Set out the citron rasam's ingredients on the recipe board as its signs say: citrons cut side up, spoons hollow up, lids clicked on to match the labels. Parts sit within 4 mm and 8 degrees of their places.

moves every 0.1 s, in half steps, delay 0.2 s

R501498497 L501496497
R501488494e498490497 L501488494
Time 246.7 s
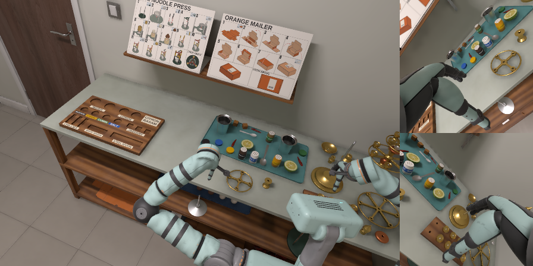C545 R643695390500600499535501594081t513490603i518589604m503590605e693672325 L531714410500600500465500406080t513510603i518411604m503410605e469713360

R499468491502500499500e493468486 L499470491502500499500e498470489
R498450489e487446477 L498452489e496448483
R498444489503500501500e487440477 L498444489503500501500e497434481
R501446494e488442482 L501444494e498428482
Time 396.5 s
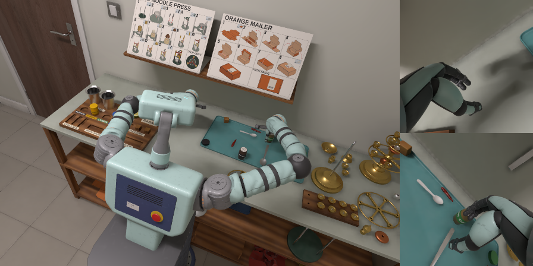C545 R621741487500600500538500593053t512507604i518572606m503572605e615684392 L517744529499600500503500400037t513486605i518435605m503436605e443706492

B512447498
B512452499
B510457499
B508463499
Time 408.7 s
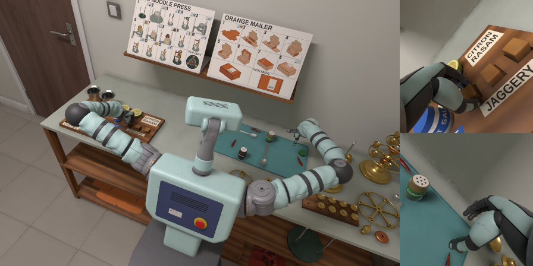C545 R647740485500600500537500593053t512507604i518572606m503572605e642684390 L423758515500600500462500407029t513481605i518440606m503439605e397674435

L542456491500510500500
L577470486500518500500
L596484482500524500500
L602492481500526500500t500502500i500498500m500498500
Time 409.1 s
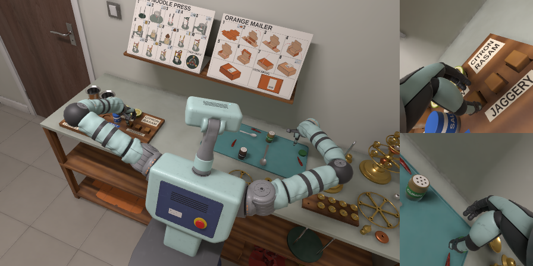C545 R647740485500600500537500593053t512507604i518572606m503572605e642684390 L430751514500600500458500409037t513486605i518436606m503436605e398672433

L602494481500528500500t500507500i500493500m500492500
L602494481500530500500t500513500i500487500m500487500
L603496482502532499500t500517500i500484500m500484500
L603496482501532497500t500518499i500483499m500482500
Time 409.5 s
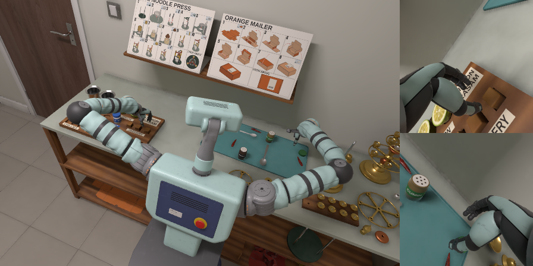C545 R647740485500600500537500593053t512507604i518572606m503572605e642684390 L455749510499600500438499422049t513491605i518429606m503429605e398676440

L602494481499532498500t500514498i500487498m500486500
L602494481500532500500
L602494481502532499500
L602494481501530497500i500499500e540558572
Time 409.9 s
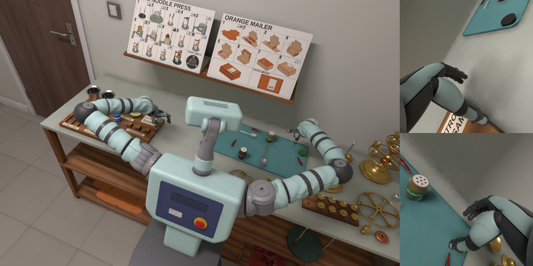C545 R647740485500600500537500593053t512507604i518572606m503572605e642684390 L478749506499600500420499439080t513509604i518412604m503411605e400687452

L602496481499530498500e551554574
L601496482500532500500e563554574
L602496483502530499500e568548568
L603492482501528497500
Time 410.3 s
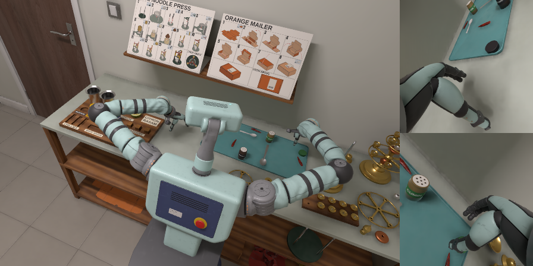C545 R647740485500600500537500593053t512507604i518572606m503572605e642684390 L498749503499600500410499457080t513511603i518410604m503410605e411699468

L601494479499526498500
L597496480500524500500
L581496485502520499500
L562496488502516499500
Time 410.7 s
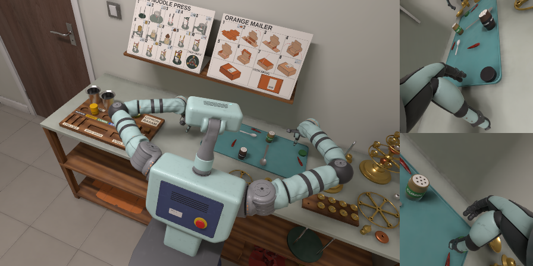C545 R647740485500600500537500593053t512507604i518572606m503572605e642684390 L523748499499600500402499479080t513511603i518411604m503410605e429707481

L533494492
L507496496
hold
hold
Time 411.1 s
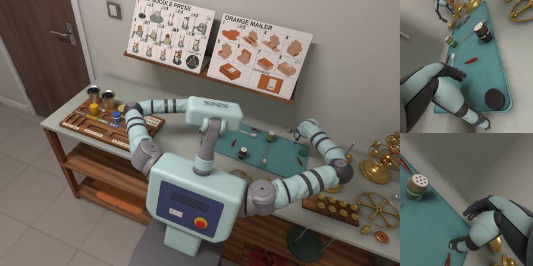C545 R647740485500600500537500593053t512507604i518572606m503572605e642684390 L532748498499600500401499487080t513511603i518411604m503410605e437708484

hold
hold
hold
L497498499
hold
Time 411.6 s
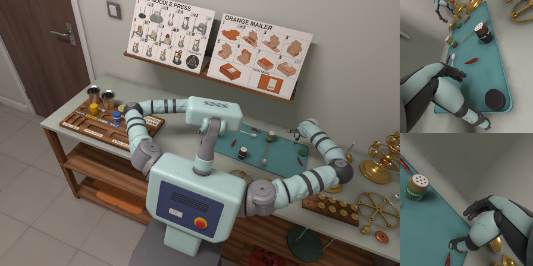C545 R647740485500600500537500593053t512507604i518572606m503572605e642684390 L532748498500600500401500486080t513511603i518411604m503410605e437708484

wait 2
Lm501501500
Li499500500m500515499
Li497500500m501537489
Li496500500m501548469
Li496500500m502536462
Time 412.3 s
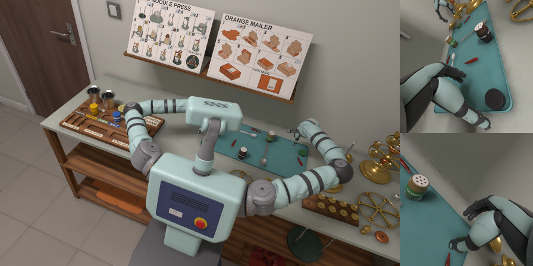C545 R647740485500600500537500593053t512507604i518572606m503572605e642684390 L532748498500600500401500486079t513511603i517411604m503426604e436708484

Lm501518471
Lm501505487
Lm500502494
Lm500501495
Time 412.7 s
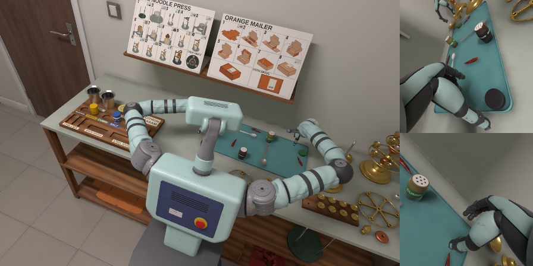C545 R647740485500600500537500593053t512507604i518572606m503572605e642684390 L532748498500600500401500486061t513511603i513412604m505463567e436708484

hold
L506498498500502500500t500491500i500505501
L521500498500508500500t500487497i500510497
L535502499500516500500t500484490i500512492
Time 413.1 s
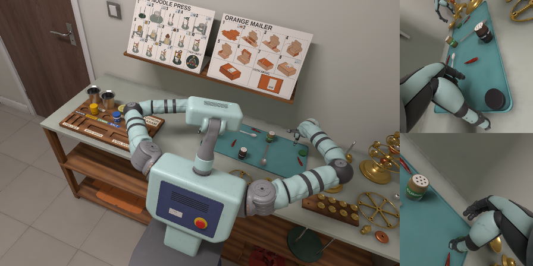C545 R647740485500600500537500593053t512507604i518572606m503572605e642684390 L533748498499600500401500488054t513506604i513416605m505464562e437709484

L548504497499522498500t500487487i500510489
L554506498499524498500t500489490i500509488
L554506498502526499500t500489495i500510493
L553506496502528499500t501489498i501510496
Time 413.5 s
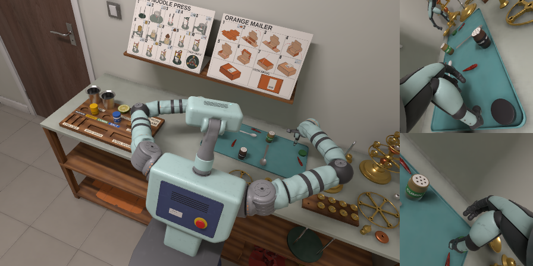C545 R647740485500600500537500593053t512507604i518572606m503572605e642684390 L544750498500600500400500505029t513489592i513431594m505464562e448712487

L553506496502528499500t501494499i501509499
L553506496502528499500i501505500
L553504496500528500500t500499500i501505500
L554504495500528500500t500498500i500501500
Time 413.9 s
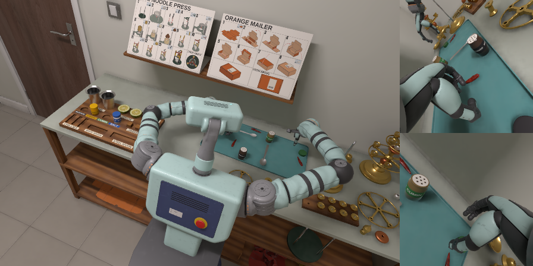C545 R647740485500600500537500593053t512507604i518572606m503572605e642684390 L556752498500600500404500527017t514482590i514440592m505464562e462715488

L555506497501526497500t499501500i500503499
L551506498501522497500t500501500i500502500
L541504497502518499500t500498500i500501500
L527500497502512499500t500497499i500502499
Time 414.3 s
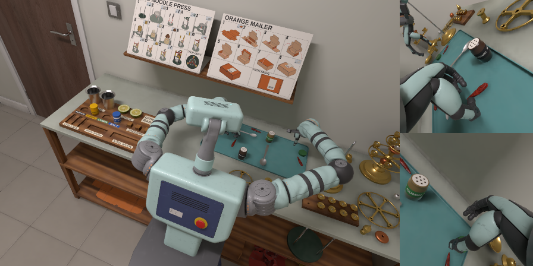C545 R647740485500600500537500593053t512507604i518572606m503572605e642684390 L568754498500600499410500544015t514482591i514443591m505464562e479717486

L511498498t500499500i500501500
Lt500499500
Lt501497499i501503499m500500499
Lt501500500i500501500m500500501
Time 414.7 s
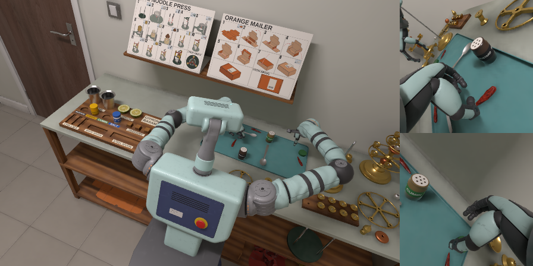C545 R647740485500600500537500593053t512507604i518572606m503572605e642684390 L571754498500600500412501548013t514479590i514444591m505464562e484717485

Lt501499500i500499500
L496500498t500500501
L496516498501498502500
L493536497501496502500
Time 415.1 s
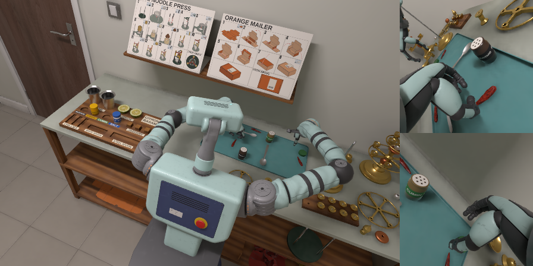C545 R647740485500600500537500593053t512507604i518572606m503572605e642684390 L571754498501600500412501547011t515478590i515444591m505464563e484717485

L494544499
L497540499500498500500
L498530497
L498518497t500497500i500502501
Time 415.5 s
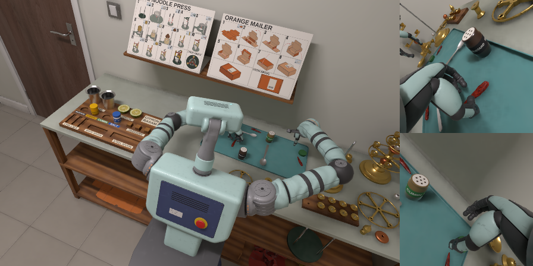C545 R647740485500600500537500593053t512507604i518572606m503572605e642684390 L571764498499600500411499545011t514478591i515443591m505464563e483722484

L496508498t500495500i500504501
Li500505500
Li500505500
Li501505500
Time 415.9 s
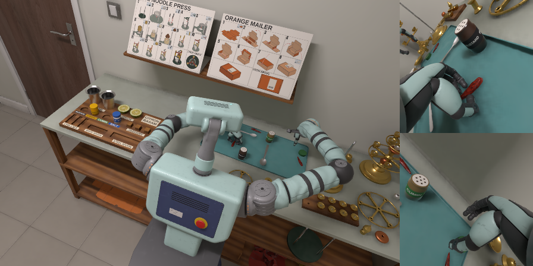C545 R647740485500600500537500593053t512507604i518572606m503572605e642684390 L570767497499600500411500545006t514474591i515446592m505464563e483724483

Lt500499500i501505500
Lt500498500i501505500
Lt500502499i500501499
Lt500500498i500502498m500500499
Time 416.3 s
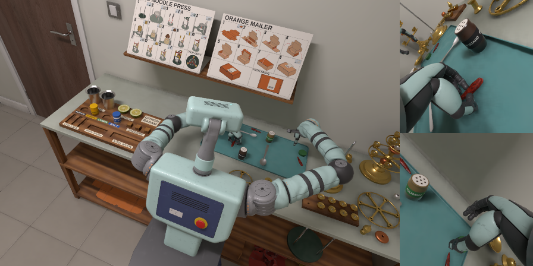C545 R647740485500600500537500593053t512507604i518572606m503572605e642684390 L570766497499600500411499545002t514473591i516451592m505464563e483724483

Lt500498498i500503498m500500497
Lt501496498i501504498
Lm500500497
Lm500500497
Li500504499
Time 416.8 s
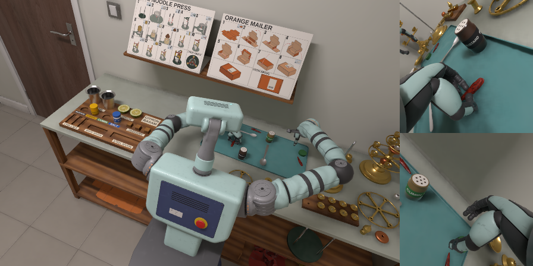C545 R647740485500600500537500593053t512507604i518572606m503572605e642684390 L570766497499600500411499545002t515473590i516452591m505464560e483724483

Lm500500497
hold
hold
R515508497 L497480499t500496499m500499498
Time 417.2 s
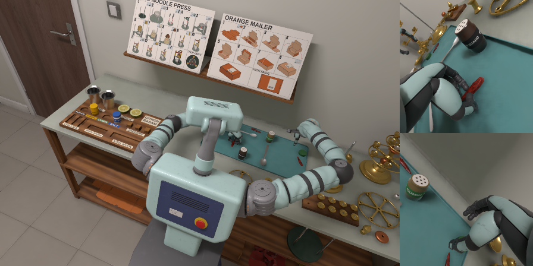C545 R647740485500600500537500593053t512507604i518572606m503572605e642684390 L570766497499600500411499545002t515473590i515453591m505464557e483723483

R537522497 L492460498
R557534496 L466452499500498500500
R568542494 L440450499499496498500
R559536495 L423452500499494498500e424478519
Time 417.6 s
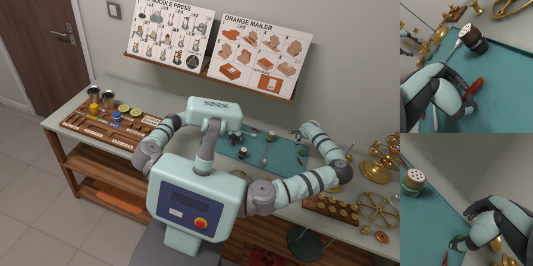C545 R653744485500600500537500593053t512507604i518572606m503572605e643687390 L569761497499600500411499545002t515473590i515453592m505463555e480721485

R544526495 L417454502500494500500
R523512495502498499500 L415452501498494501500
L416454500498494501500
L418456499498494501500
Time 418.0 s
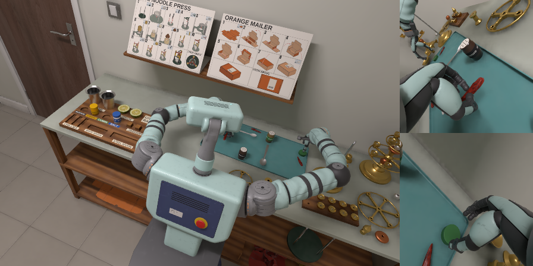C545 R665752484500600500537500593053t512507604i518572606m503572605e644691391 L553752498500600501409500541002t515473590i515453592m505463555e461715488

L421456499499496498500
L433464501499496498500
L453474502
L476486499
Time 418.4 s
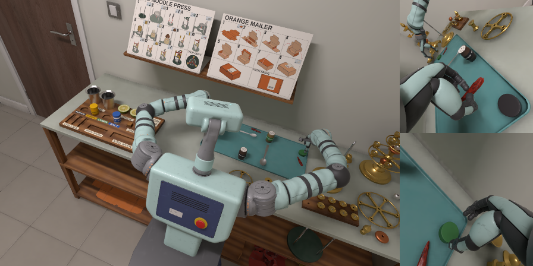C545 R666752484500600500536500593053t512507604i518572606m503572605e644691391 L536742498501600501407501537002t515473590i515453592m505463555e445711486

L492494498499500503500
hold
hold
R497512499
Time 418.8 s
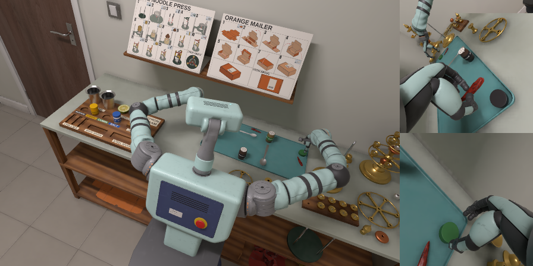C545 R666752484500600500536500593053t512507604i518572606m503572605e644691391 L532740498500600500407500537002t515473590i515453592m505463555e443709486

R498526501499502498500
R500534500
R499534498500500500500t500504500i500498500m500497500
R498528497t500506500i500496500m500495500
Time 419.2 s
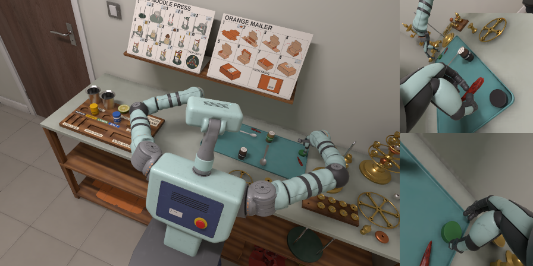C545 R666757485500600500537500593053t512507604i518572606m503572605e644694393 L532740498500600500407500537002t515473590i515453592m505463555e443709486

R499518498i500496500
R499508498t500505500i500495500m500495500
Rt500504500i500495500m500495500
R496496498t500504500i500495500m500495500
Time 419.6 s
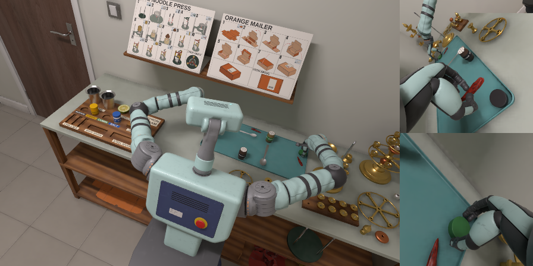C545 R666763485500600500537500593044t512512605i518568606m503568605e644696393 L532740498500600500407500537002t515473590i515453592m505463555e443709486

Rt501500500i500495500m500495500
Rt500501500i500498500m501500500
Rt501507499i500496499m500499499
Rt501514498i500494499m500498499
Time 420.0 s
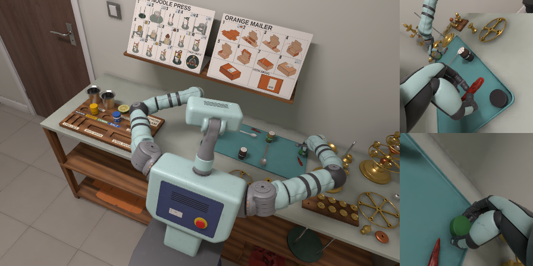C545 R666763485500600500537500593039t513512605i518564606m503563605e644696393 L532740498500600500407500537002t515473590i515453592m505463555e443709486

Rt501515497i500492498m500497499
Rt501515497i499491498m500495499
Ri499490498
R499492498t500513498
